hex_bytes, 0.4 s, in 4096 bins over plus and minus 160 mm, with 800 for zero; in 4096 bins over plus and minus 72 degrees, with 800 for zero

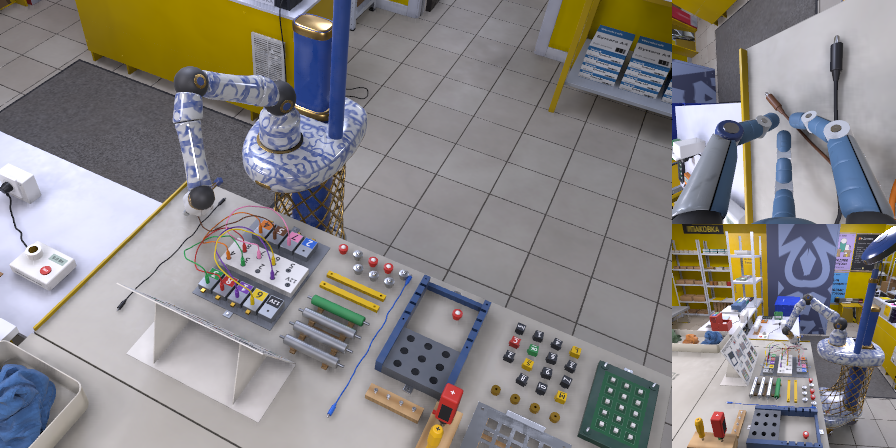R -398 1510 1504, -25 74 62, 29 67 -68, 14, tips 0 -15 147, 14 8 146, -13 7 146. Base. Camera 2382, 3 72 69, 100 -4 0

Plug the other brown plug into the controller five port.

7F67D186B80182C832E56800800800800800800800800800800800800
